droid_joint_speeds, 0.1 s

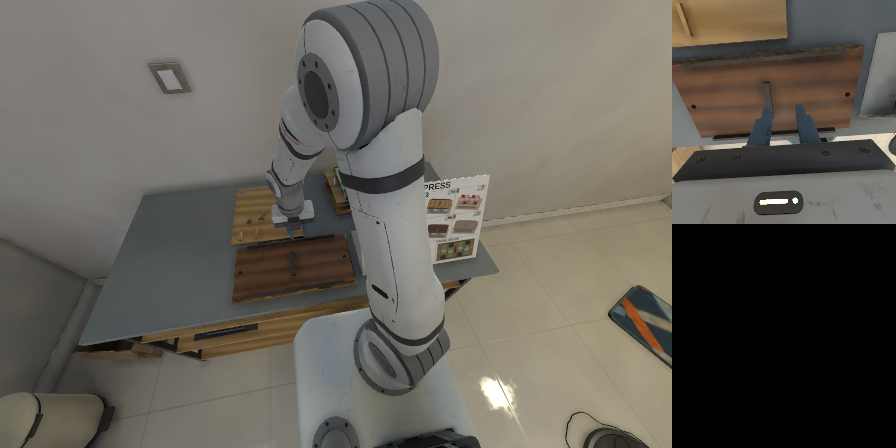R joints -27 19 127 -1 33 27, 421 180 157, 1 -1 -100, 0 -100 1, 30. Torso joints 482. Base. Head -10 53. Camera -4 137 755, 59 -11 -80, -18 -98 0

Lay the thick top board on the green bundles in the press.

[-0.29, 0.51, 0.13, -0.01, -0.64, 0.29, 0.73, 0.001, 0.000, 0.000, 0.00, 0.00, 0.00]
